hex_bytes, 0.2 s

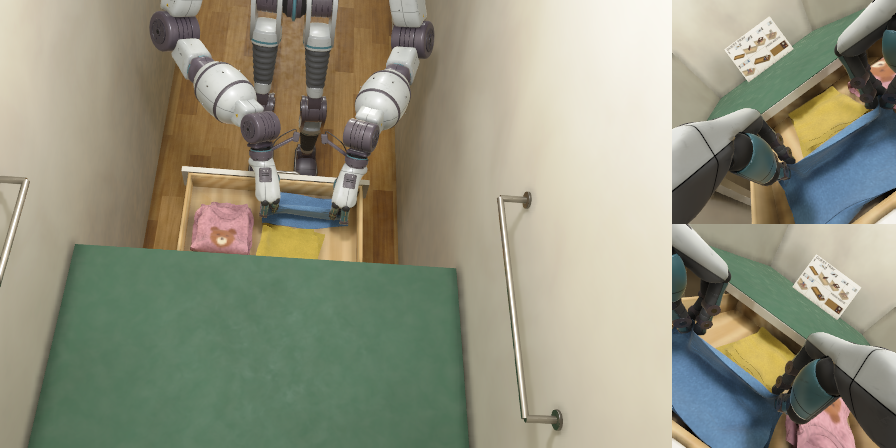R -14 1614 869, 1 99 -11, 9 -11 -99, 0, tips 21 41 152, 33 56 153, 6 57 153. L 186 1616 867, -2 99 -11, 13 11 99, 0, tips 19 -52 154, 35 -65 156, 5 -65 155. Base. Camera 2385, 10 88 46, 99 -11 0

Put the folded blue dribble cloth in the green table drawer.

7F485787E7C68017E9FFF8008008008008008008008008007F17A488683B7F5800FFE800800800800800800800800800800800800
